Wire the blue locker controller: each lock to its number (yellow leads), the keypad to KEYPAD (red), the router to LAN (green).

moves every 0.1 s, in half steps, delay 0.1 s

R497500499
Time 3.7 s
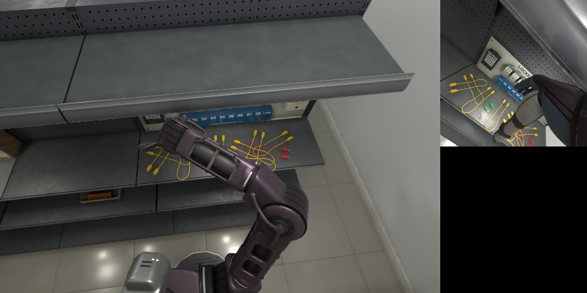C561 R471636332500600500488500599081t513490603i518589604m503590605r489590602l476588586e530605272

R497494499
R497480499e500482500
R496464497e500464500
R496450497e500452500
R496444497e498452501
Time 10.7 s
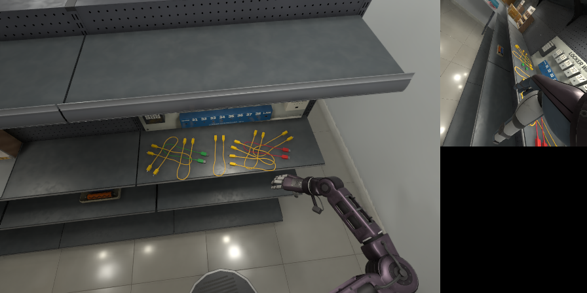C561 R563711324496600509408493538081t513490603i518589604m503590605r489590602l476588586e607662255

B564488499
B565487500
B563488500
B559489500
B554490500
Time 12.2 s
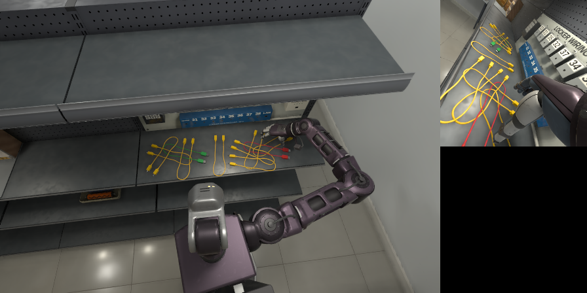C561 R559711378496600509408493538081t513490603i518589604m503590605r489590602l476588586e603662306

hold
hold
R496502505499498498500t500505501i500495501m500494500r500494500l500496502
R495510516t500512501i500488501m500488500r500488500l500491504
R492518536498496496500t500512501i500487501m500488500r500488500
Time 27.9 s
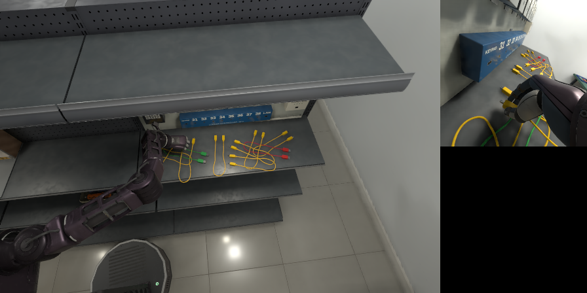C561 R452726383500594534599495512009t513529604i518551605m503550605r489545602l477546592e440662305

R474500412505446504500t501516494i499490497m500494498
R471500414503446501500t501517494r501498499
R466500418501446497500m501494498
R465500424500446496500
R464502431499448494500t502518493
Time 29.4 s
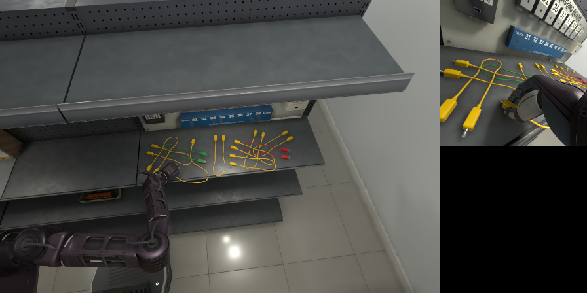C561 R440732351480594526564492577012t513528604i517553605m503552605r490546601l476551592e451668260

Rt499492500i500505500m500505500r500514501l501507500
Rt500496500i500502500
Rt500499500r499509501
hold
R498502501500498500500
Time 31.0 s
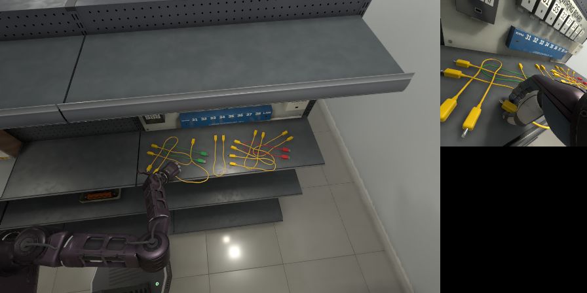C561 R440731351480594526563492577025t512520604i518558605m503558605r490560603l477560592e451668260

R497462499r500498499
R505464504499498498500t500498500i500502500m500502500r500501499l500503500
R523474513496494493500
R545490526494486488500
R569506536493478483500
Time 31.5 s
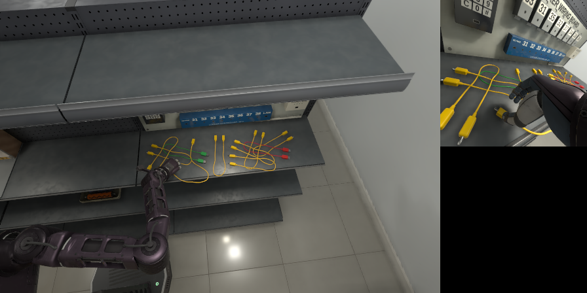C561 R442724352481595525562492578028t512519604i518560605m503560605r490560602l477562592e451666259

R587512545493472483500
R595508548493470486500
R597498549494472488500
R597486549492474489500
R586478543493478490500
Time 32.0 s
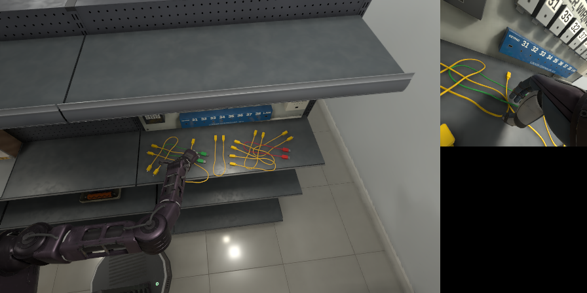C561 R464726362488598515541491591029t512519604i518560605m503560605r490561602l477563592e451660272

R565476534495482491500
R544482524498488492500
R528488515499492494500
R515494508499496494500
R506500503
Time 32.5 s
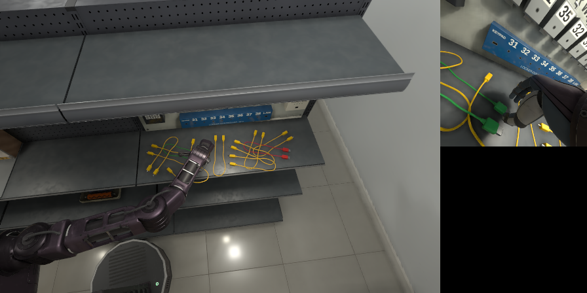C561 R480722370492599510527493596029t512519604i518560605m503560605r490561602l477563592e448663286

R501502502
R498502501
hold
hold
hold
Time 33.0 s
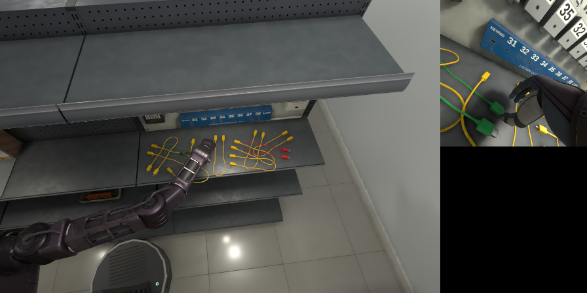C561 R481722371494599509527493596029t512519604i518560605m503560605r490561602l477563592e448664287

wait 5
R496498500
hold
hold
R495498498
hold
hold
R492510502
R488522504500502500500
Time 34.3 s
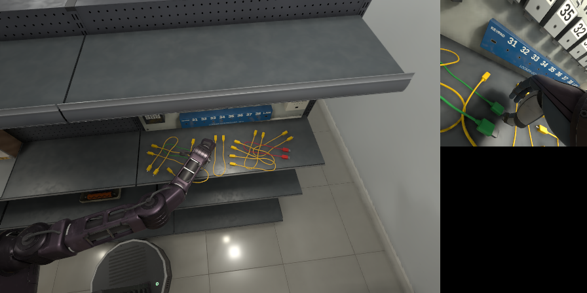C561 R481723371494599509527493596029t512519604i518560605m503560605r490561602l477563592e448664287

R487528505500504500500
R486528503500506500500
R488526502
R489524501
R492520502498502501500
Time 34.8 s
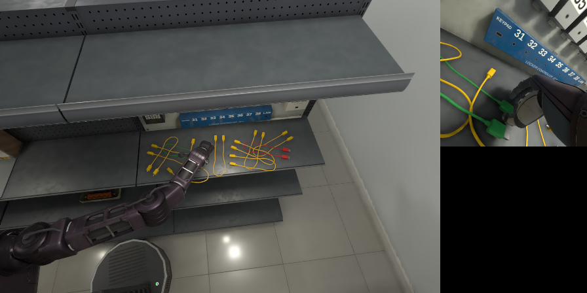C561 R479730372494599510530493595029t512519604i518560605m503560605r490561602l477563592e447665290

R495514503
R496510500
hold
hold
Rt501498501
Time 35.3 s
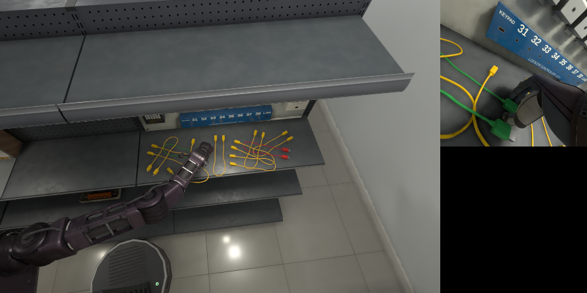C561 R478732372494599509531493595028t512519604i518560605m503560605r490561602l477563592e447665291

hold
Rt501503500i500496500m500495500r500495500l500495500
R496506500t500504500
Ri500495500m500495500r500495500
Rt500504500i500495500m500495500r500495500l500495500
Rt500504500i500495500m500495500r500495500l500494500
Rt500505500i500495500m500495500r500495500
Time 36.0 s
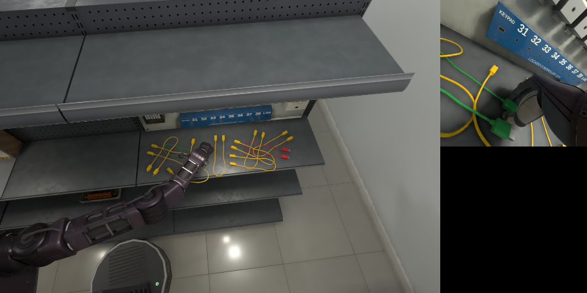C561 R478732372494599509531494595021t512521604i518555605m503555605r490555602l477557592e447666292

Rt501500500i500495500m500495500r500495500l500494500
Rt500499500i500495500m500495500r500495500l500494500
Rm500495500r500495500l500494500
Rt500505499i500499499m500500499r500495500
Rt501513497i500496498m500499499
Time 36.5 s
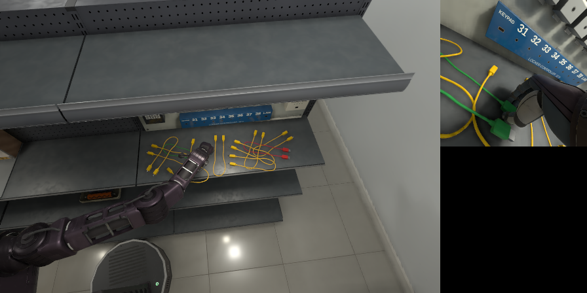C561 R479732372494599509531494595016t513520605i518549606m503548606r489547602l476548592e446666292

Rt502520495i500493497m500498498
Rt502521494i499492497m500496498
Ri499491497m500495498r501496498l501499500
Rt501518495
hold
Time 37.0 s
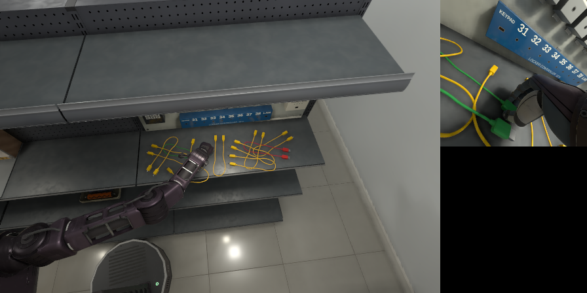C561 R478732372494599509531494595013t513523604i517549605m503548605r489544603l477546592e447666292

Ri500490496r500498499
hold
hold
hold
R495500503
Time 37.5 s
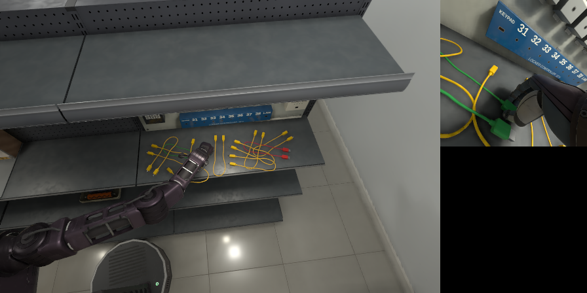C561 R478732372494599509531494595013t513523604i518549605m503548605r490544602l477545592e447666292

R495494503
R496484502
R498472496503502501500
R503470485505508509500
R509474473507518517500
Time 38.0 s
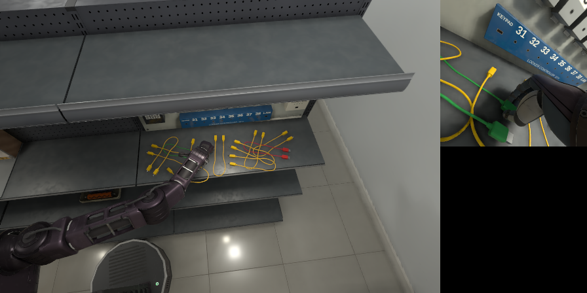C561 R479730373493599509531493595013t513523604i518549605m503548605r490544602l477545592e447665290

R508482469509530527500
R502486470512538532500
R498490470509542534500
R496492471505544531500e508494467
R496494475499548528500e507492474
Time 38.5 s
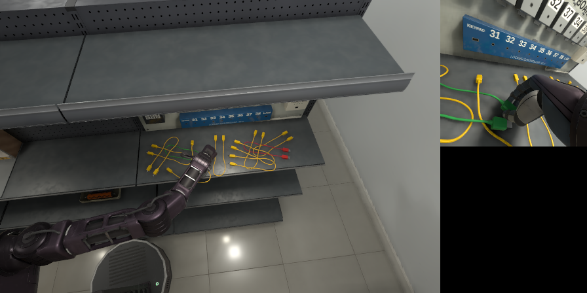C561 R480726366475595521556496583013t513523604i518549605m503548605r490544602l477545592e450663281

R498496479493550522500e502490483
R501498479485550515500e500488496
R502500483479550507500e497492506
R506502486476550497500
R508504489473548487500
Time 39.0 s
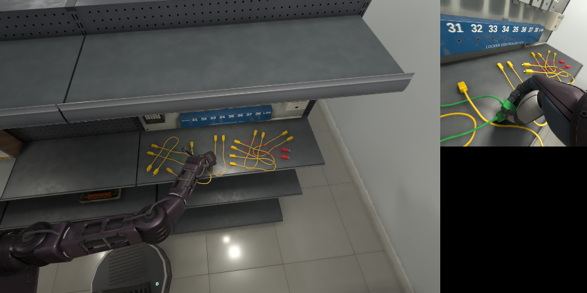C561 R481725360472593524587514548013t513523604i518549605m503548605r490544602l477545592e450660278

R511504490475544477500
R510508488475540470500
R511512486481532467500
R510516484489524470500
R504520487494514480500
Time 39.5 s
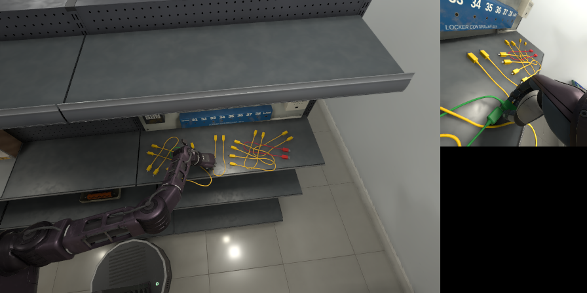C561 R485727357496599512599502516013t513523604i518549605m503548605r490544602l477545592e449661284

R501522493
R498518496
R497516499t500514496i499493497m501496498
Rt500504499i500497499m500498499r500500501
Rt500498500i500501500m500500499r500503501l500501500
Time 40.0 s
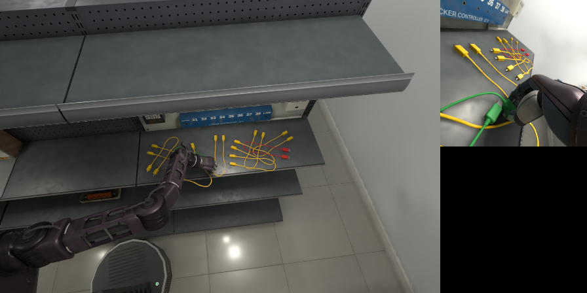C561 R486731355506599510599493510013t513524604i518550605m503549606r490542601l477545592e448663286

Rt500496500i500502500m500502499r500505501l500504500
Rt500495500i500505500m500504499r500508501l500506500
Rt500492500i500510500m500512500r499520501l500513500
Rt500494500m500510500r500514500
Rt500494500l500508500
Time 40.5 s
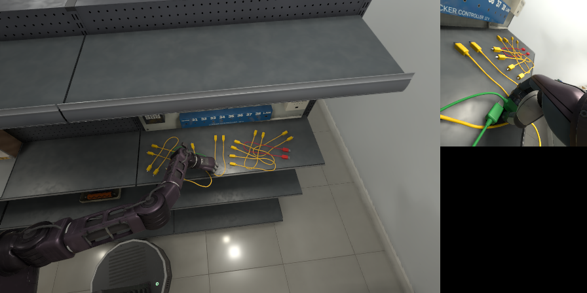C561 R486732355506599509599493510023t513519604i518555605m503554605r490552603l477551592e448663287

Ri499502500l500506500
hold
Rt500497501
hold
Rt500498501
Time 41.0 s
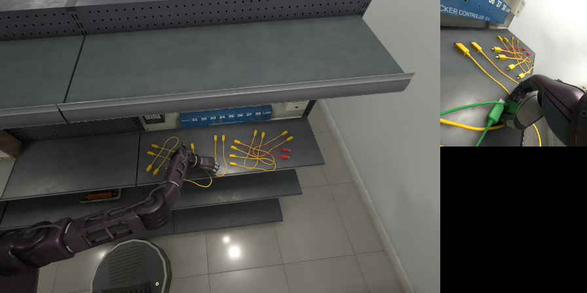C561 R486732355505599509599494510033t513515604i517561605m503561605r490561602l477562592e448663287

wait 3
R498492501t499499500
R498480501
R497466499t500502500
R498460501t500505500i500498500m501498500r500499500l500499500
R498464514501506506500t501506499m501499500
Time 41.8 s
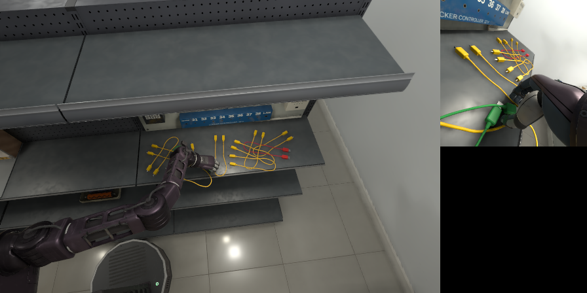C561 R486729356505599509599494510034t512514605i517561605m503561605r490561602l477562592e449662286

R498474530501514515500t500503500m500498500
R491488552502524526500t501507499i500497500m500499500
R480500569502530530500t500499500i501500500m500501500
R460502579504526525500t500499500i500501500m500500501
R443498581508520511500
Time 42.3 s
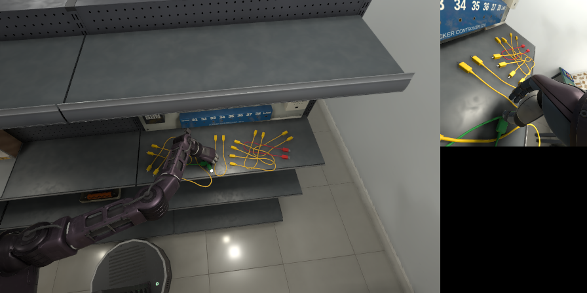C561 R484724365491599511599509496024t513522604i517558605m503559605r490560602l477561592e445665296

R431490572511508492500m500499500
R426486561515496477500
R434484543515490472500
R448488529513490473500e499498498
R465496516510492479500e500496500
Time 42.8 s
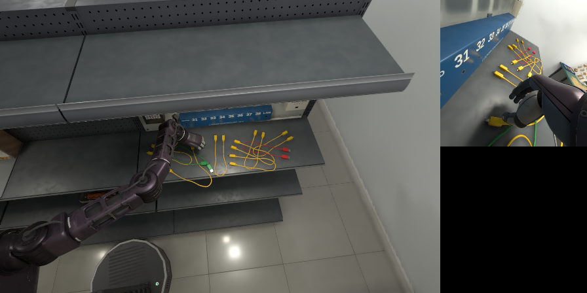C561 R469722383498598521600504492027t513519604i517559605m503559605r490560602l477561592e438668307

R476500510507492487500
R485502506503496494500
R493502504
R496504502
hold
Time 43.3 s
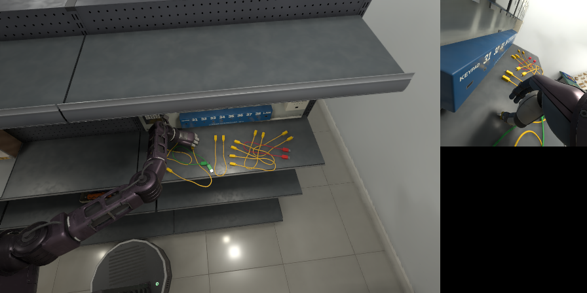C561 R464722386508596526600493496027t513519604i517559605m503559605r490560602l477561592e438668308

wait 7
R499500498
hold
hold
hold
R499500489506492503500t500503500i500499500r500499500l500499500
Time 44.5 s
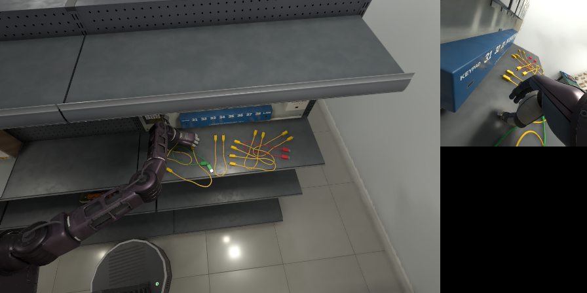C561 R464722386507596526600493496027t513519604i517559605m503559605r490560602l477561592e438668308

R500504482514484509500t500508498i500496499m500498499
R503504471514476509500t500503500i500498500m500499500
R500502466510474506500t501508498i500496499m500497499
R498498470499478498500t500496501i500501501m500500501
R496496479492486493500
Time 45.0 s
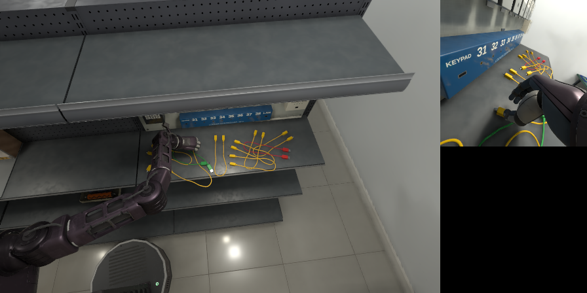C561 R464723380498594533599497514017t513526603i517556605m504557604r490559602l477560592e445665296

R497496490489492492500
R495496496490496494500
R496496497493498495500
R498496496
hold
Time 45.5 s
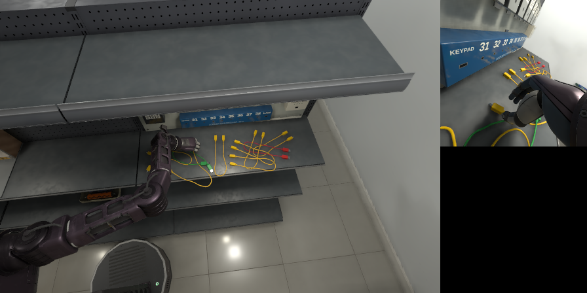C561 R464723379502596527598493518024t513521604i517558606m503558605r490559602l477560592e445665296

hold
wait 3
R497510504500498500500
R497520511500496500500
R497526515
R497526515499496498500
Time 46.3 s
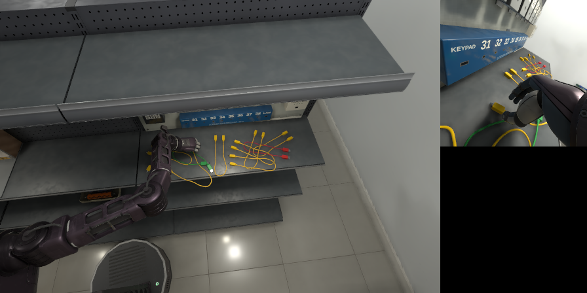C561 R464725380501596527598494520024t513521604i517558606m503558605r490559602l477560592e444666298

R496526513
R497522511502498499500
R499518507
R499514503
R498508501
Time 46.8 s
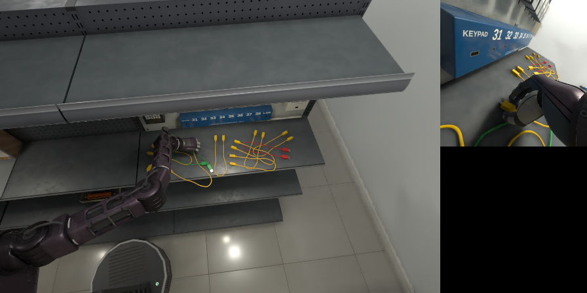C561 R464731383501596527597493521024t513521604i517558606m503558605r490559602l477560592e442669301

R496504502
hold
hold
hold
Rt500505500i500494500m500495500r500495500l500495500
hold
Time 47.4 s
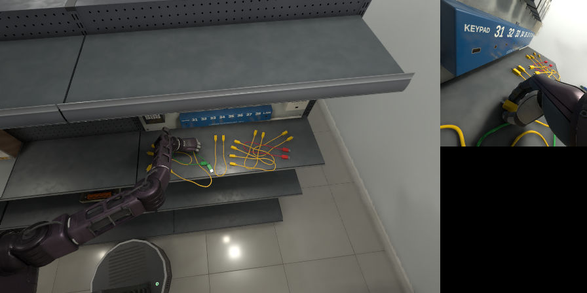C561 R464732383501596527597493521023t513521604i517557606m503557605r490558602l477559592e441669302

Ri500493500m500494500r500495500l500495500
Rt500504500i500493499m500494499r500495500l500494500
Ri500493500m500495500r500495500l500494500
Rt500499500i500497500m500495500r500495500l500494500
R497502499t500503499i500498499m500500499r500492500l500494499
